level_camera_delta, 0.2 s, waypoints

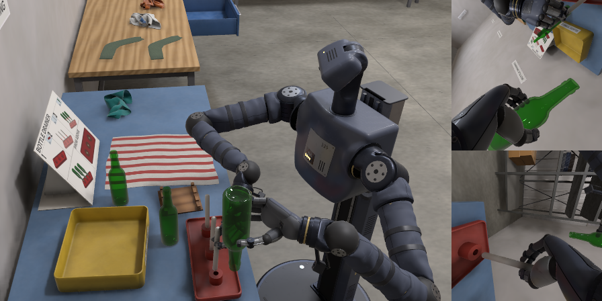R 0 979 918, -72 59 -36, 44 -1 -90, 9, tips 14 33 124, 23 58 126, 6 56 125, -10 43 56, -22 42 51. L 39 724 711, -94 0 -34, 34 0 -94, 54, tips 16 -12 124, 21 -81 125, 4 -81 125, -12 -81 122, -27 -80 110. Base. Camera 1163, 1 58 81, 100 -2 0

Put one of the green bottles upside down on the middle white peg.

R500512500502501496491t500509498i500495498m500495498r500499500l501500500 L499500500500500500486t500475496i500513498m500507499r500503500l500499500
